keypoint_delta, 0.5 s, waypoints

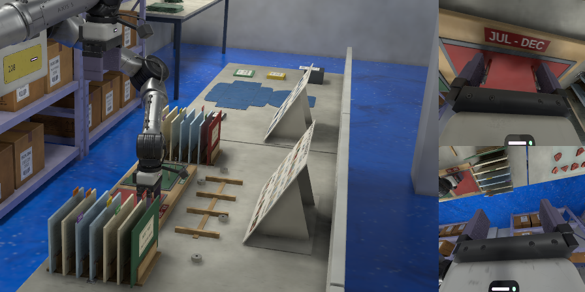R -230 322 1369, 0 100 0, -20 0 -98, 94. L -160 811 1783, 2 100 0, -19 0 -98, 94. Base. Camera 862, 2 33 94, 100 -6 0

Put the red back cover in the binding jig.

L498420498496500501496500501 B500500500
